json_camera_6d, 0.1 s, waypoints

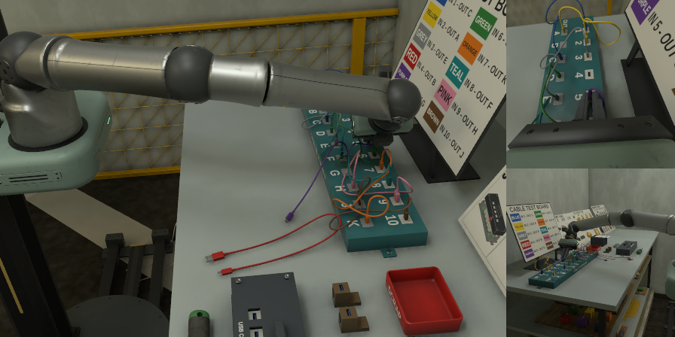R 252 -71 1166, -1 22 98, 100 -8 3, 6. Camera 656, -5 -83 -55
{"arm": {"position": [0.252, -0.071, 1.166], "rotation": [-0.083, -0.973, 0.214, 0.996, -0.078, 0.031], "gripper": 0.006}}

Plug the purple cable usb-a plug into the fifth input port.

{"arm": {"position": [0.252, -0.072, 1.164], "rotation": [-0.084, -0.972, 0.218, 0.996, -0.080, 0.028], "gripper": 0.028}}
